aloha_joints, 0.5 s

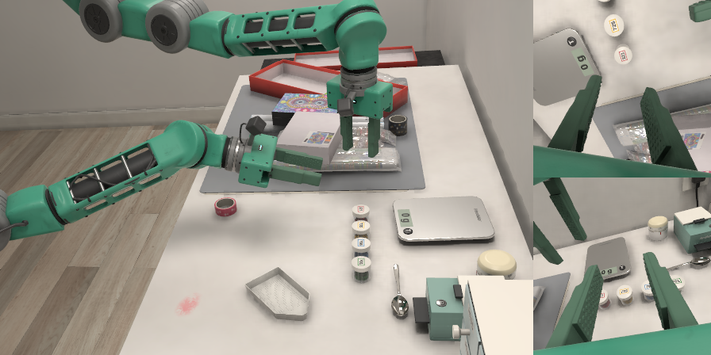R joints -24 -8 -6 118 128 43 30, 548 -92 915, 97 0 -26, 0 -100 0, 46. L joints -22 51 21 26 138 121 -142, 620 -12 910, 0 0 -100, -85 53 0, 45. Torso joints 431. Camera 623 -1021 1474, -16 84 -52, 99 12 -10
[-0.379, 0.884, 0.373, 0.455, 2.416, 2.120, -2.481, 0.43, -0.427, -0.147, -0.110, 2.062, 2.228, 0.757, 0.524, 0.44, 0.431]

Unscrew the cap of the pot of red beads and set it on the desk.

[-0.379, 0.884, 0.376, 0.457, 2.411, 2.129, -2.486, 0.43, -0.427, -0.148, -0.107, 2.068, 2.233, 0.765, 0.513, 0.44, 0.376]
